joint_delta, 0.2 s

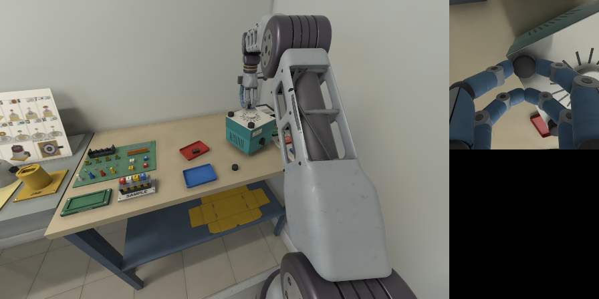R joints 15 48 53 0 80 169, 1002 -191 172, 0 0 -100, -100 7 0, 21, tips 18 -18 147, 18 19 147, -18 6 142, -18 -6 142. Torso joints 319. Base. Head -19 39. Camera 321 162 503, 74 -26 -63, -33 -94 0

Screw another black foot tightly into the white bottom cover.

R501494511500496414501t500499500i500501500m500501500r500499500 B500500500
